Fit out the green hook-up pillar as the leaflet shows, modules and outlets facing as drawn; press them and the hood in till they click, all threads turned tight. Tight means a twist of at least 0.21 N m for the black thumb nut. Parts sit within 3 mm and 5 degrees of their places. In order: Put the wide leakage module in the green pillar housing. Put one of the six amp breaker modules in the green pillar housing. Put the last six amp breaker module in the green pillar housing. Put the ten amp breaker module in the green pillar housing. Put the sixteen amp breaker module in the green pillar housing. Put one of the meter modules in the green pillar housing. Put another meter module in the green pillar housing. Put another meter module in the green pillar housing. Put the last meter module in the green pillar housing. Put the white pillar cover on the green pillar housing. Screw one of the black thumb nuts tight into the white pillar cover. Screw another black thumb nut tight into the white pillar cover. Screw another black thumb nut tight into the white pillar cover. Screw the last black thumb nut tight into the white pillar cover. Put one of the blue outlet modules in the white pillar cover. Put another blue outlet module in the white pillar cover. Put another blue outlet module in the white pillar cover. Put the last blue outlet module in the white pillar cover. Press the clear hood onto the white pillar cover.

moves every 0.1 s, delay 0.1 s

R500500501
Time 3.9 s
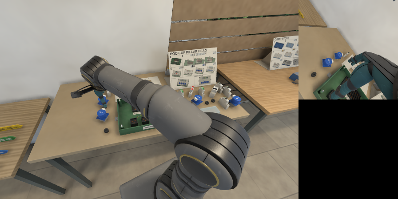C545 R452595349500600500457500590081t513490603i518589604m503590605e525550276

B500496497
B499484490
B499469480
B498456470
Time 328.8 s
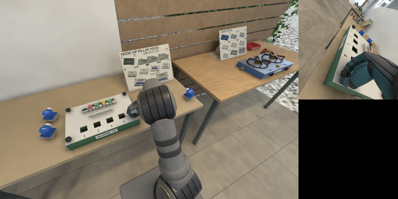C545 R480649369500600501401500489019t512522604i519553605m504555605e506561308

R499501501500550501500
R500501501500552501500
R500501501500539501500
R501501501500523500500
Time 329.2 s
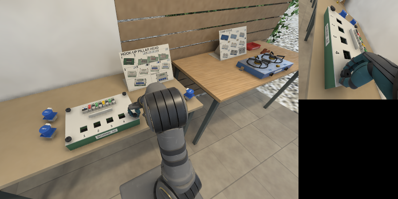C545 R479649369500600502408499540019t512522604i519553605m504554605e510556300

Rt502516496i498491497
hold
hold
R501501501
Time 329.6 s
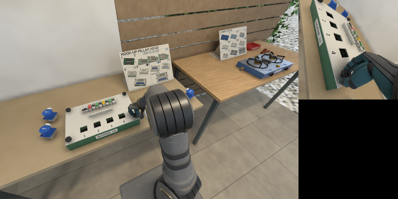C545 R479649369500600502414499551019t512522604i517553605m504554605e512554296

Rt502512497i500493498m500495498
R502499502499500500500t500504499i500498499m500498499
R502497503t500499500i500501500m500501500
R500497504498500500500t500499500i500501500m500501500
R495497505t500498500i500501500m500502500e493502502
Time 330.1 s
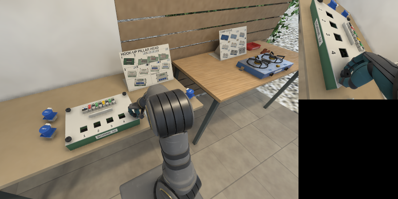C545 R479649369500600501414500551022t513521604i518555605m503555605e512555296

R488498502t499498500i500502500m500502500e492501500
R480499498t499495500i500506500m500506500
R476500500t499495499i500509500m500508500
R474500506t501498499i500508500m500507500
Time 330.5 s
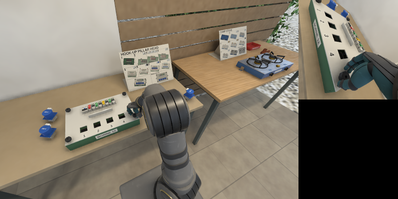C545 R477649369500600500414501552033t511513605i518558605m503558605e510555297

R481500515
R490500522t501507499m500502500
R503500524t497511500
R514500522t493511500
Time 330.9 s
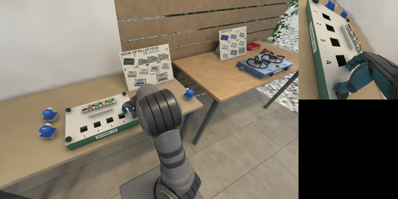C545 R471649372500600499414501552048t519504604i518565605m503565605e506557299

R524500513t491510500
R528501502t487502500
R522501487t486495500
R510501478t490490501
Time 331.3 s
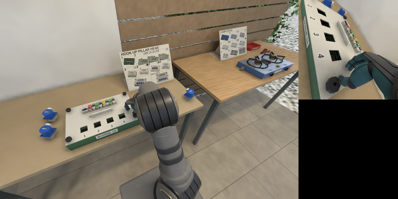C545 R475648376500600500415501552029t516524603i518565605m503565605e507558301

R496501477t494489501
R485500481t500490501
R478500491t505492501
R476500501t509497502
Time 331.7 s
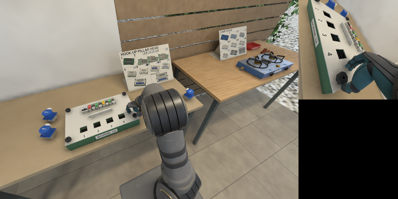C545 R476649370500600500414500552044t501509603i518565605m503565605e509555297

R481500513t512503502
R488501521t511510502
R500501524t507517501
R512501523t499521500
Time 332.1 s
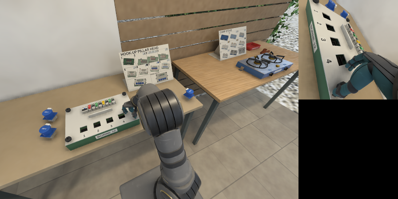C545 R471649372501600499414501552057t517496604i518565605m503565605e506557299

R521500513501499501500t495520499
R527501503t488517499
R522501492t483509500
R514501484t481497502
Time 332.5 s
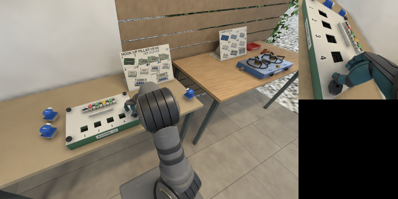C545 R475649375500600499414500552029t532524601i518565605m503565605e507557301

R501503480t483485504
R490503482t481477505
R484502491t483470506
R482503501t487465505e488504502
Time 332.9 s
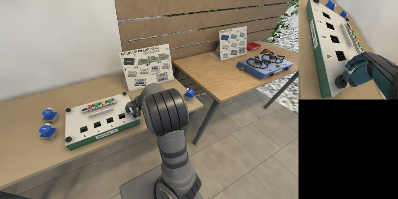C545 R475648370499600500414499551015t513538598i518565605m503565605e510555297

R487503512t493464503
R496504520t497466501
R508504522t501470499
R519505520t500474498
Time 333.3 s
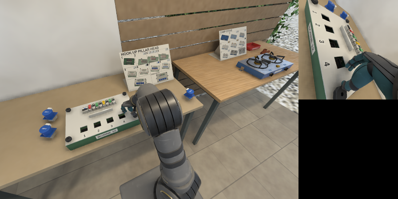C545 R470648373500600500414500551036t506517604i518565605m503565605e507557299

R527504509t501476498
R527502496t505480498
R518500485t507503501
R508500479t505517502
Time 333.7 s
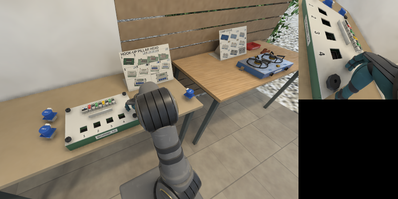C545 R476649376500600500414500551060t507493603i518565605m503565605e506558301

R495500479t504519502
R485500483t502514501
R479500493
R478500504t501506500
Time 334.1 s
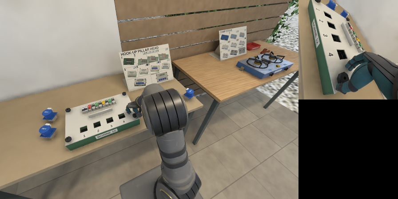C545 R476649370500600500414500551045t512508605i518565605m503565605e509555297

R482500515t502508499
R490500522t500510499
R504500525t497511499
R516500522t493508499
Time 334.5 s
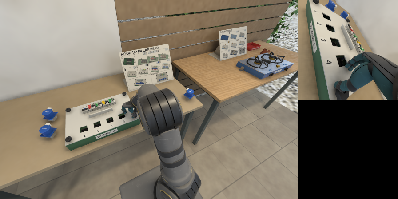C545 R470649372500600500414500551043t519510604i518565605m503565605e507557299

R524501511t491503500
R527501499t491497500
R520501486t494493501
R509501478t497490501
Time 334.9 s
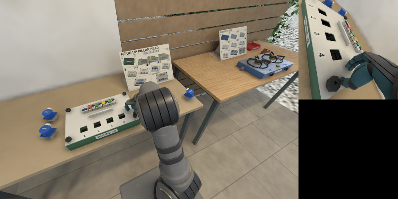C545 R475649376500600500414500551030t511523603i518565605m503565605e507558301

R496500478t500491501
R485500482t503493501
R478500492t507495501
R476500503t509500501
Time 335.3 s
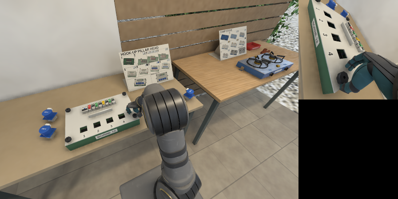C545 R476649370500600500414500551043t504510604i518565605m503565605e510555298

R481501514t509505501
R489500522t506511501e483510513
R503499527t501515500
R515498526t496516500
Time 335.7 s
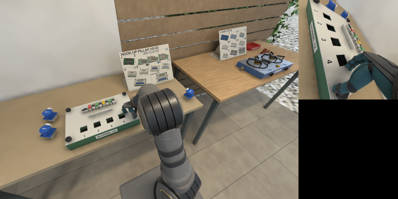C545 R470649372500600500414500551051t520502604i518565605m503565605e507557300

R526496517t493512500
R532496502t491502500
R526498483t489496500
R516502471t490492501
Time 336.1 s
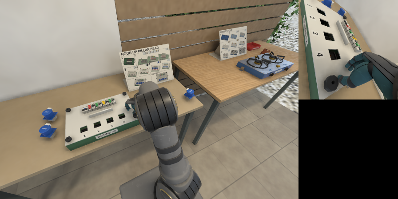C546 R476648377500600500414500551029t518524603i518565605m503565605e506558301

R507503474t494490501
Rt498490501
R501501494t502494500
Rt504497500
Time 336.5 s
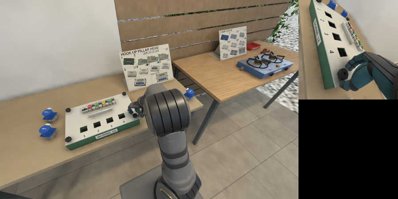C545 R480649370500600500414499551037t508516604i518565605m503565605e511555297

hold
Rt503500500
Rt502503500i500497500m500497500
R500500501500501500500t501505500i500495500m500495500
hold
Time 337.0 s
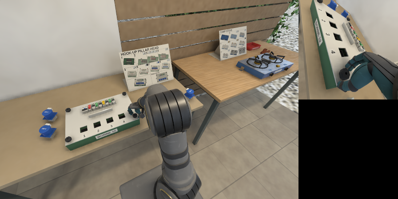C545 R480649369500600500414500551039t512513604i518565605m503565605e511555297

R500499501500502500500t500504500i500495500m500495500
R500499501500502500500t500504500i500495500m500495500
R500499501500503500500i500495500m500495500
R500500500500504500500t500503500i500495500m500495500
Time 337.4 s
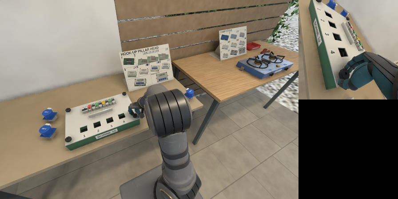C545 R480649369500600500415500552028t513518604i518559605m503559605e511555296

R501500500500508500500t500503500i500499500m500495500
R501500500500513500500t500499500m500495500
R501500500500523500500t500504499i500496499m500499499
R501500500500531500500t501513497i500489497m500496498
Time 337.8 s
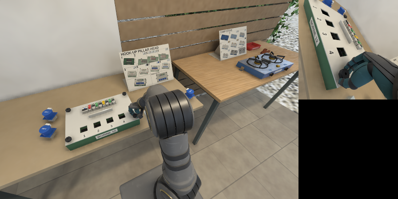C545 R480649369500600500419500559024t513520604i518557606m503555606e512554295

R501500500499537500500t502522493i499484495m500493497
R501501500499540500500t503525491i499482493m500491496
R501501500500539500500m501490496
R501501501501537500500t503523492i499481493m501489496
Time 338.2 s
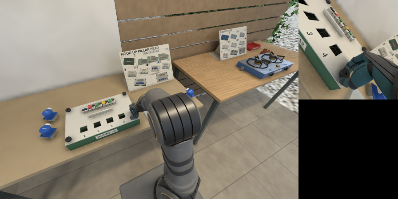C545 R480649369500600499445501584020t512523604i518556605m503555605e513553291

R501500501501537500500
R501500501501539500500
R500499501501541499500
R500498501501542499500
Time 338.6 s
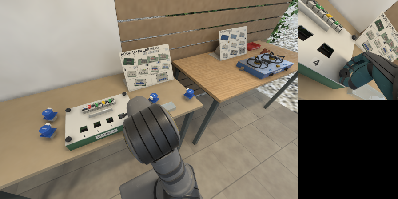C545 R480649369499600499484501599019t513523604i520555605m503554605e500556283

R500499500501542499500
R500499500501542500500
R500499500501542500500
R500499501500542500500t503517495i497487496m500494498
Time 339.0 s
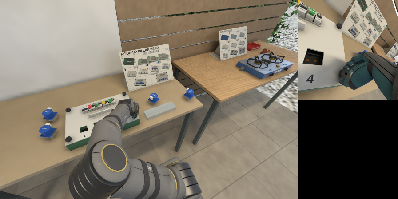C545 R480649369499600499529501596019t512523604i520554605m503553605e477572272

R500499501500542500500
R500499501500542499500
R500500500500543499500t503518494m501493497
R500500500500543499500t503521493i499484495m501492497
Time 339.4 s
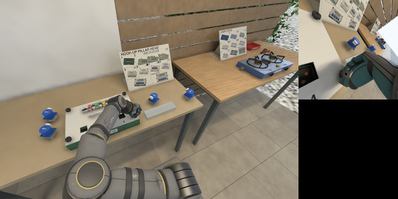C545 R480649369499600500568501573020t512522604i518555605m503554605e466588271

R500500500500542500500t503523492i499482494m501491496e490528529
R500500500500542500500t503524491i499481493m501490496
R500500500500542500500
R500500500499542500500
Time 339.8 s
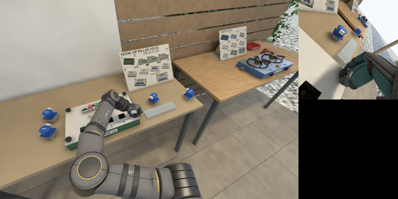C545 R480649369500600500594500534019t513522604i517555606m503554605e462598279

R500499500499542501500
R500499500499542501500
R500499501500542501500
R500500501500542500500
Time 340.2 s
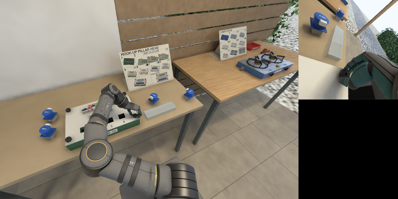C545 R480649369500600500599500488019t513523604i517555606m503554605e462601292

R500499501500535500500e513497532
hold
R500499501500511501500
hold
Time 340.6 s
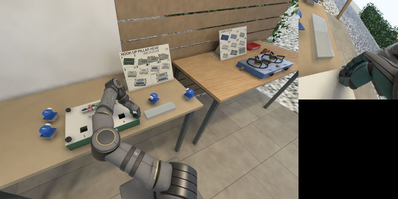C545 R480649369500600500587500451019t513523604i517555606m503554605e466601302

R500499501500501501500
hold
hold
R500499501500498501500t500512497i500490497m501495498
R500499501500495501500t500501500i500499500m500499500
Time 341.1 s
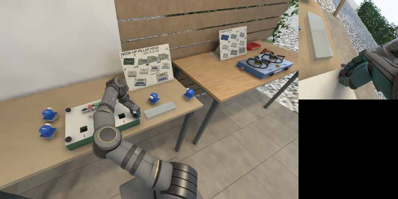C545 R480649369500600500585500448019t513523604i517555606m503554605e466601303

R500499501500486501500t500499500i500501500m500501500
R500500501500475500500t500499500i500502500m500502500
R500500501500459500500t500498500i500502500m500502500
R500500500500446500500t500497500i500502500m500503500
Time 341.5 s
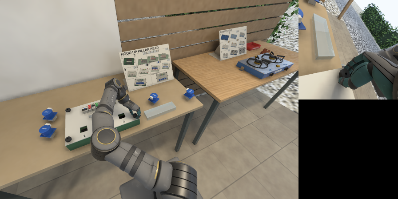C545 R480649369499600500591501458023t514521604i517558606m503556606e466600300

R500499500500438500500t499494500i500505500m500508500e492484442
R501499500500434500500t499496500m500506499
R501499500501432499500i501503499
R501499500501431499500
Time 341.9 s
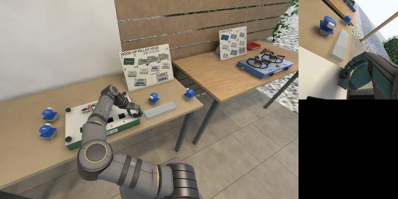C545 R480649370499600499598502518033t513516604i517562606m503562606e463595285

R501499499501431499500
R502500499501435499500m500499500
R502501499501453499500
R502501500501473499500
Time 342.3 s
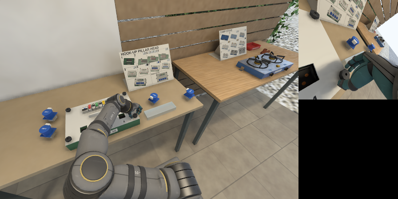C545 R480648370499600499560501580035t513516604i518563605m503563605e470580272

hold
hold
R500500500
hold
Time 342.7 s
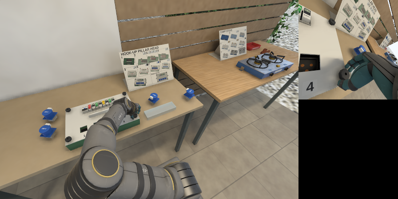C545 R480649369500600500540500592034t513516604i518563605m503562605e475573271

Rt500502500i500498500m500498500
Rt500505500i500496500m500496500
R501500501500501500500m500496500
R501500501500502500500t500504500i500496500m500496500
R501500501500504500500t500504500i500496500m500496500
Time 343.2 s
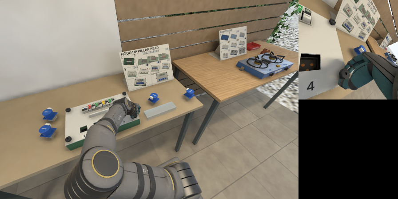C545 R480649369500600500540500592028t513519604i518560605m503559605e475574271

R500499501500508500500t500499500i500496500m500496500
R500499501500514500500i500496500m500496500
R500500501500523500500i500501500m500495500
R501500500500533500500t500505499i500498499m501499499
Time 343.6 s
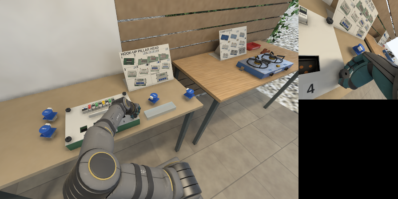C545 R480649369501600500546500589024t513519604i518556605m503555605e473576271

R501500500500539500500t501515497i499492498m501496498
R501500500500542500500t502522494i499487496m501494497e479538517
R501500500500543500500t502518495i499489497
R501500500500543500500i500488496m500492497
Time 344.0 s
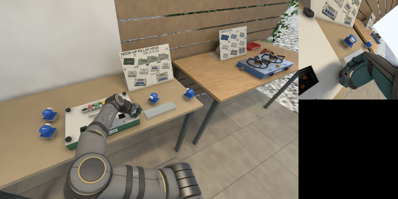C545 R480649369500600500576500565020t513522604i518556605m504555605e466587274

R501500500500543500500
R501500500500543500500
R501500500500543500500
R501500500500543500500
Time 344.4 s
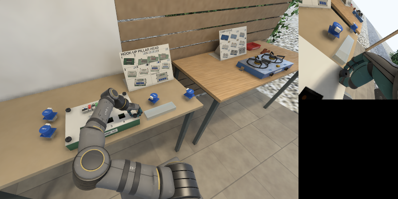C545 R480649369500600500599500517020t513523604i519555605m504555605e463596286

R500500500499543500500
R500500500499544500500e509511541
R500500500499544500500
R500500500500541500500t503519494i498488496m500491497e514502537
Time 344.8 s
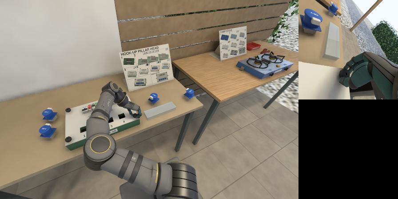C545 R480649369500600500597500475020t512523604i519555605m504555605e464599296

R500500500500530500500t505521493i498486496m500490497
R500499500t506523491i498484494m500490496
Rt507524491i498483494
Rt508524491m501491496
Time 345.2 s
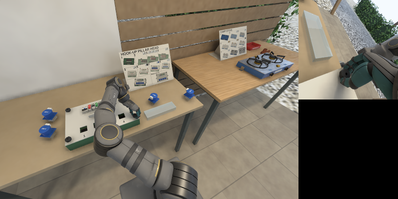C545 R480649369501600500582500442019t509523604i519555605m503554605e467600305

hold
hold
R501500500500499500500t504512497i498491498m500495499e501495500
R501500500500497500500t499500500i499500500m499500500e501492498
R501500500500487500500t500499500i500501500m500501500e499488491
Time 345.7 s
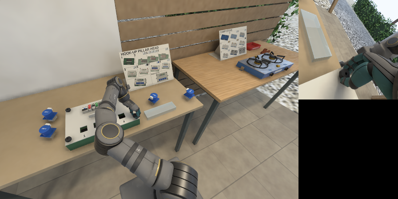C545 R480649369500600500581500441018t510524604i520555605m503554605e468599305

R500500500500476500500t500499500i500501500m500502500
R500500501500461500500t501499500i501502500m500502500
R500500501500448500500t500498500i500502500m500503500
R501499500499440500500t501494500i500506500m500507500
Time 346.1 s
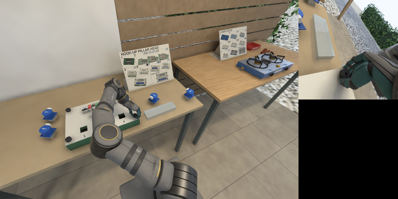C545 R480649369500600500594500466024t510521604i520558605m503557605e466594297

R501499500500437499500t502494500i499505500m501507499
R501499500500435499500t502496500i498503500m501504500
R501499500500435499500t502499500e512467451
R501499500500435499500
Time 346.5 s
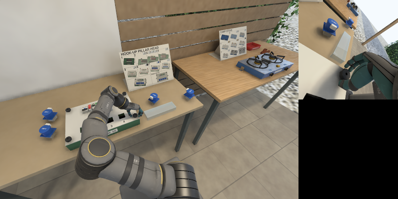C545 R480649370500600500597500525035t511516604i519563605m503563605e466587284

R501499500501435499500
R501500500501435500500
R501501499500435500500
R501502499500435500500
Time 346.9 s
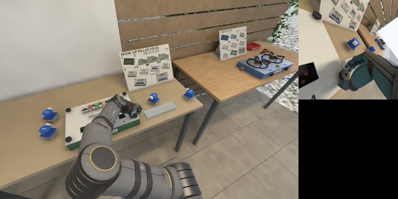C545 R480649370500600499557500582034t512516604i518563605m504563605e475574274

R501501500500439500500
R500499501501455501500
R499497501502474501500
R499496501
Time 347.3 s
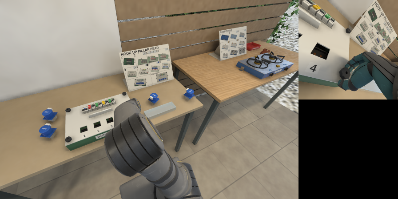C545 R480650369501600499494502600034t512516604i518563605m504563605e498556282

hold
hold
hold
hold
